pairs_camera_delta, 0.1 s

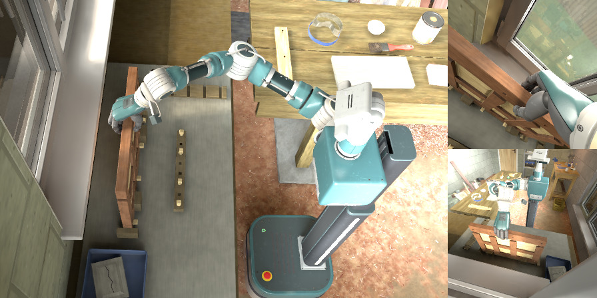R -299 -63 1483, -10 51 86, -98 7 -16, 32, tips 15 21 124, 21 69 126, 4 67 126, -13 65 122, -27 66 110. Base. Camera 1615, 10 -49 -86

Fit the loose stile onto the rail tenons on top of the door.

position x=+1 y=+5 z=+11 rotation rx=+0.5 ry=+3.7 rz=+0.6 grip=+21 thumb thumb_x=+0 thumb_y=-10 thumb_z=-1 index index_x=+0 index_y=+12 index_z=-1 middle middle_x=+0 middle_y=+13 middle_z=-1 ring ring_x=+0 ring_y=+15 ring_z=+0 little little_x=+0 little_y=+14 little_z=+0 | base forward=+0 left=+0 turn_left=+0.0
